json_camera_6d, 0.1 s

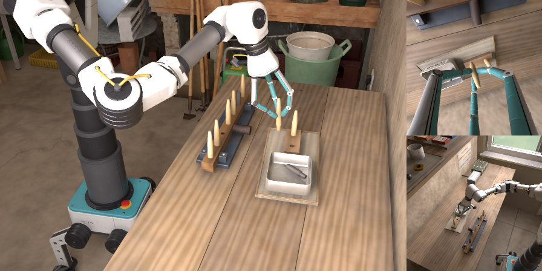R 212 -64 1125, 36 75 55, 83 -53 18, 10, tips 0 -11 197, 10 7 198, -10 6 198. Base. Camera 735, -4 -82 -57
{"arm": {"position": [0.212, -0.064, 1.125], "rotation": [-0.434, -0.391, 0.812, 0.825, -0.534, 0.184], "gripper": 0.010, "thumb": [0.000, -0.011, 0.197], "index": [0.010, 0.007, 0.198], "middle": [-0.010, 0.006, 0.198]}, "base": [0.000, 0.000, 0.000]}

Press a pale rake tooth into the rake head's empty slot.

{"arm": {"position": [0.149, -0.075, 1.137], "rotation": [-0.438, -0.405, 0.803, 0.836, -0.512, 0.198], "gripper": 0.010, "thumb": [0.000, 0.004, 0.192], "index": [-0.013, -0.007, 0.188], "middle": [0.013, -0.007, 0.188]}, "base": [0.000, 0.000, 0.000]}
